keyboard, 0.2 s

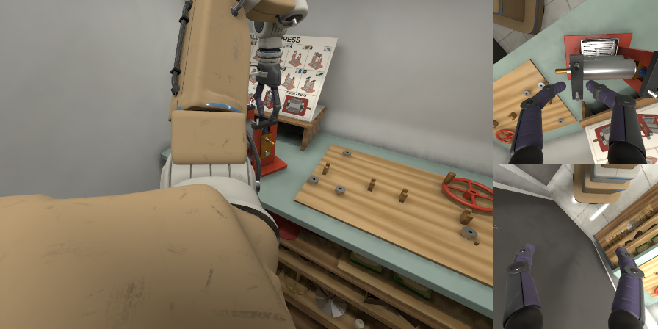R 348 180 -249, 0 100 0, -17 0 99, 126, tips 0 -74 146, 0 74 147. L 59 268 616, 1 100 0, -51 1 86, 32, tips 0 25 146, 0 -24 146. Base. Head 80 36. Camera 478, 0 59 81, 100 0 0

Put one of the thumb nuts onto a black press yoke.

L> d29 r19 s14 q7 z11
